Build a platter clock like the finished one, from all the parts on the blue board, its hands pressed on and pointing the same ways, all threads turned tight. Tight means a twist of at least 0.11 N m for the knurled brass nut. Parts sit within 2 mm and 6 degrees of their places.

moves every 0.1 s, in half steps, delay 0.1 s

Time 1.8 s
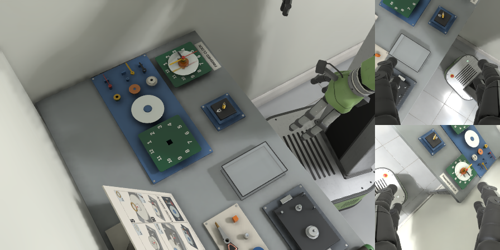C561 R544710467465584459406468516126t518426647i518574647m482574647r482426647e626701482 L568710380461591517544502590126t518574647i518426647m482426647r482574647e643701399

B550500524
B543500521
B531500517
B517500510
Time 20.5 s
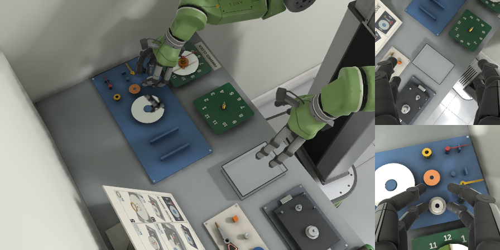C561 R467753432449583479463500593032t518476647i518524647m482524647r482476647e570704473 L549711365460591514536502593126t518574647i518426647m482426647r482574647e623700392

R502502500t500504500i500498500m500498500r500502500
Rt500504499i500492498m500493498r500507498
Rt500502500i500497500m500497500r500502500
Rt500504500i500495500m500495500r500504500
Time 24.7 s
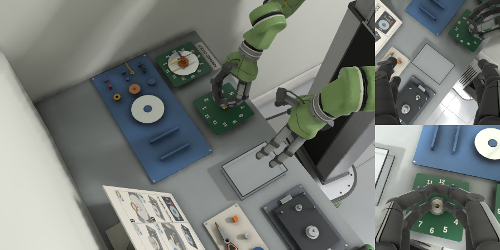C561 R521745407461583460428500569000t518490644i518504642m482517647r482482647e587699497 L549711365460591514536502593126t518574647i518426647m482426647r482574647e623700392

R500528500
R500522500
hold
hold
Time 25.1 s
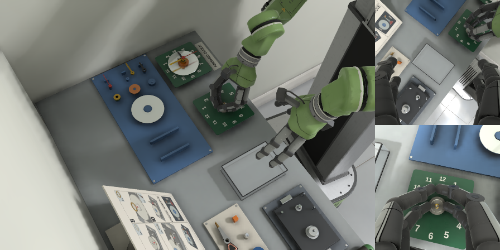C561 R521751407461583460428500569000t518490644i518504642m482517647r482482647e587700497 L549711365460591514536502593126t518574647i518426647m482426647r482574647e623700392

R502502502
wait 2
R500500500i500499500m500487495
Rt500492502i500509503m500496498r500504498
Rt500476504i500528505m500515501r500486500
R500496500t500466503i500540504m500528500r500473500
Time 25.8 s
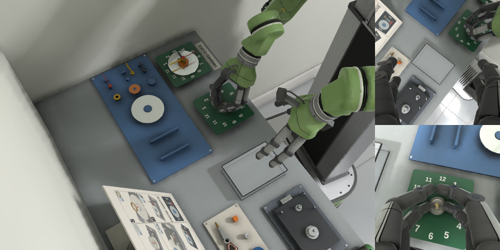C561 R521751407461583460428500569005t518487645i518508644m482517646r482481647e587700497 L549711365460591514536502593126t518574647i518426647m482426647r482574647e623700392

R500476500t500472501i500534502m500529500r500472500
R496454501t500484499
R477456502500504498500r500492499
R453468503500508498500m500503500
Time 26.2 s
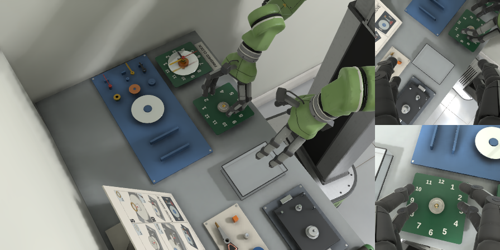C561 R520745408461583460428500570074t518455647i518544647m482545647r482455647e587699496 L549711365460591514536502593126t518574647i518426647m482426647r482574647e623700392

R422490503500510500500
R400510503502514500500
R387518505502516500500
R387520507500516500500
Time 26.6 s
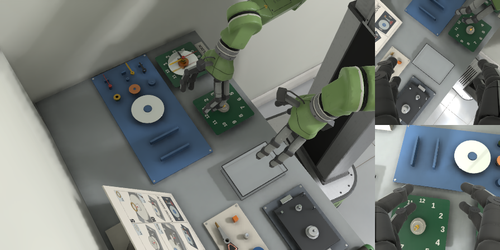C561 R502744408459584464435500576076t518454646i518546647m482546647r482453646e584701486 L549711365460591513536502593126t518574647i518426647m482426647r482574647e623700392

R391520507500516500500
R399516507500516500500
R422512505502512500500
R448508504502508502500
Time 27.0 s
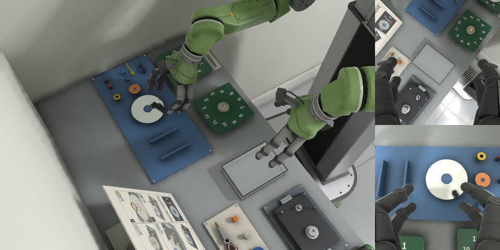C561 R479748410456584469443501582076t518454646i518546647m482546647r482453646e571704473 L549711364460591513536502593126t518574647i518426647m482426647r482574647e623700392

R473504503
R489500502
R498500500500502500500
hold
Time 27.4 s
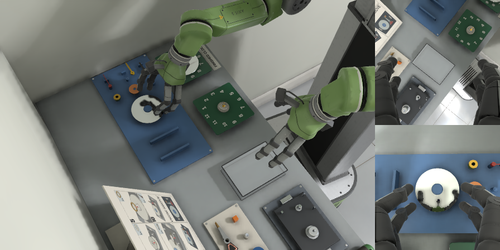C561 R473749410454584470445500584076t518454646i518546647m482546647r482453646e566704470 L549711365460591514536502593126t518574647i518426647m482426647r482574647e623700392

hold
hold
hold
R496500499506500491500
R493502495514500478500
